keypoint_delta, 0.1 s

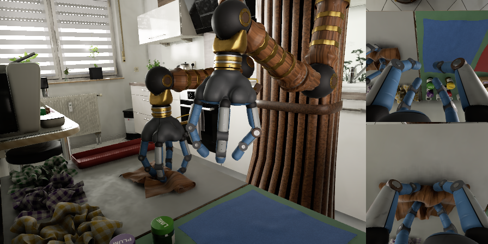R -71 319 727, 0 100 0, -15 0 -99, 53, tips 0 -37 179, 36 0 179, 0 36 178, -36 0 179. L 75 191 537, -11 99 -8, 98 10 -15, 50, tips 0 35 179, 34 0 179, 0 -35 179, -35 0 179. Base. Camera 1100, -1 22 98, 100 5 0

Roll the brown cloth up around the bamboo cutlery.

R500500500501500504499500496t500499500i501500500m500501500r499500500 L500500500496500501504500499t500500500i500500500m500500500r500500500 B500500500
